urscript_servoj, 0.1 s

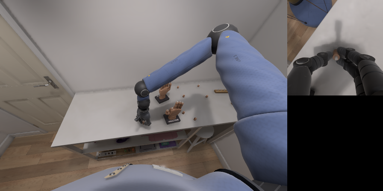R joints 98 13 -122 126 -62 -11 151, 493 13 886, 0 0 -100, 68 74 0, 8, tips 0 -17 177, 15 14 178, -15 13 179. Torso joints 794. Base. Camera 136 -1 1608, 67 3 -75, 4 -100 0
servoj([1.7040, 0.2298, -2.1213, 2.2042, -1.0753, -0.1908, 2.6325])
rq_move(242)
set_thumb([0.000, -0.017, 0.177])
set_index([0.015, 0.014, 0.178])
set_middle([-0.015, 0.013, 0.179])
set_torso([0.794])
set_base([0.000, 0.000, 0.0000])

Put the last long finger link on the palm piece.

servoj([1.7046, 0.2307, -2.1212, 2.2051, -1.0755, -0.1907, 2.6325])
rq_move(255)
set_thumb([0.000, -0.011, 0.175])
set_index([0.015, 0.010, 0.177])
set_middle([-0.015, 0.012, 0.178])
set_base([0.000, 0.000, -0.0001])
